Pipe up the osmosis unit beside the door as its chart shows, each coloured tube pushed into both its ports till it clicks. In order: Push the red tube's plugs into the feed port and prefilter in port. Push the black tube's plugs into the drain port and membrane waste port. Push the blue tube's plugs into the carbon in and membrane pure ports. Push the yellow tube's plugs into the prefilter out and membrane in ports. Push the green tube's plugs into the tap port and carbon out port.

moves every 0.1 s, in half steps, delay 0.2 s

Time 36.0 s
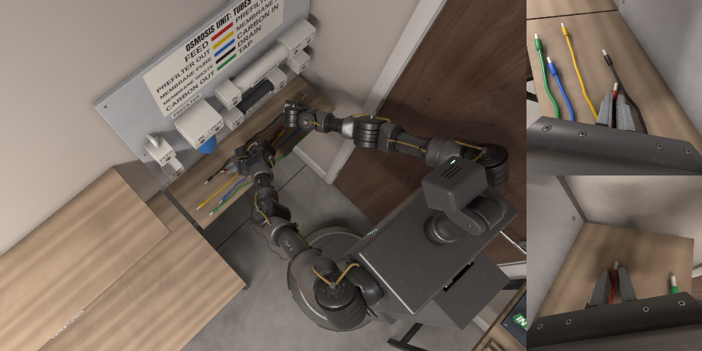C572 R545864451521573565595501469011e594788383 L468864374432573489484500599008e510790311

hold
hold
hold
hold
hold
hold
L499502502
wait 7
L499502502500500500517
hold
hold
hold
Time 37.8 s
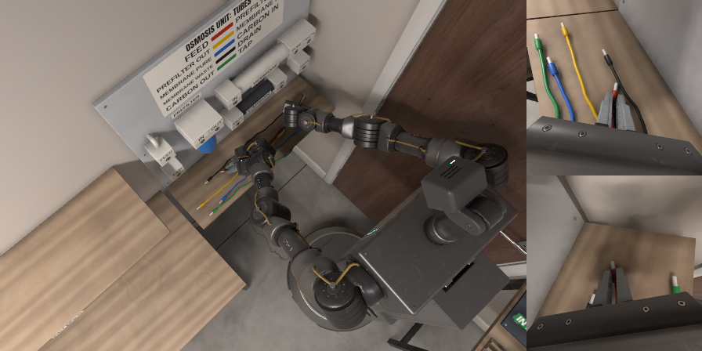C572 R545864451521573565595501469009e595788383 L468864374432573489484500599008e510790312

hold
hold
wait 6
L495502496
L491504496
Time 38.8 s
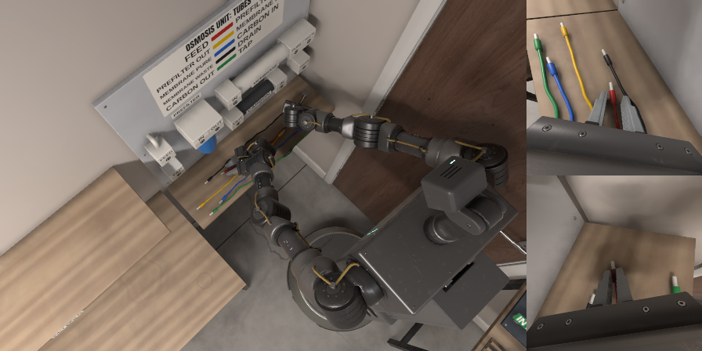C572 R545864451521573565595501469009e595788383 L468864375432573489484500599025e510790312

hold
hold
L494504498500500500475
hold
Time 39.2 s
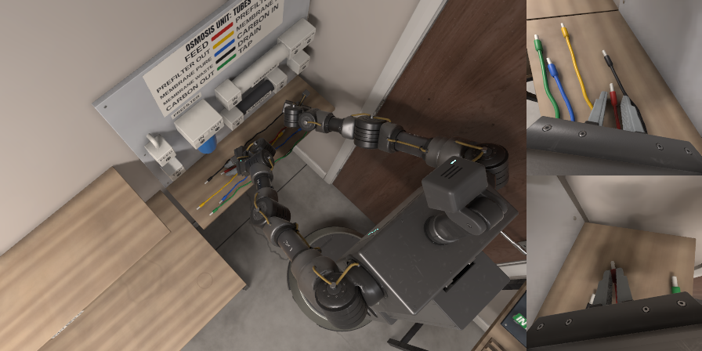C572 R545864451521573565595501469009e595788383 L468864374432573489484500599025e510790311

hold
hold
hold
hold
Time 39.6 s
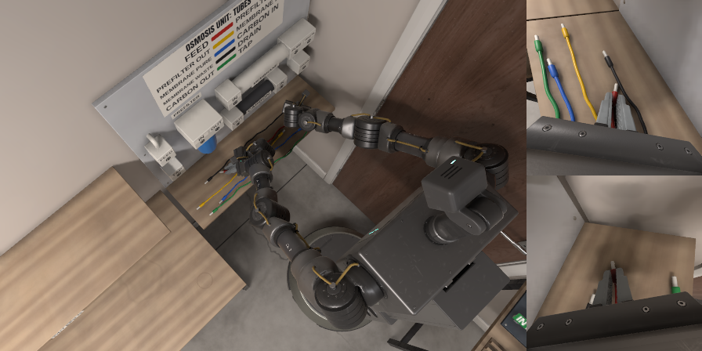C572 R545864451521573565595501469009e595788383 L467864374432573489484500599009e509790311

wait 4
R503496500500502500500 L496494502500502500500
R502482497500504500500 L499482502500504500500
R505458494500506500500 L499458502500508500500
R505438486502508501500 L501438498500512500500
R500428473502506504500 L499422492500516500500
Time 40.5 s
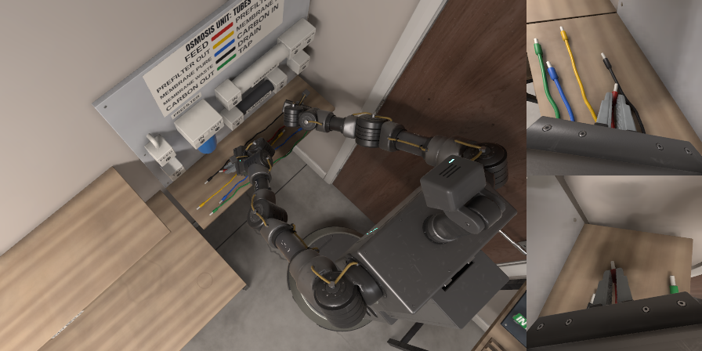C572 R545862450522574564594501467009e597789384 L467862374432573490485500599009e508791310

R488428459504502508500 L498418486499518502500
R468438446506496512500 L491422478495518504500
R450450436507488518500 L487428473494518505500
R438462426507482520500 L485436466494518505500
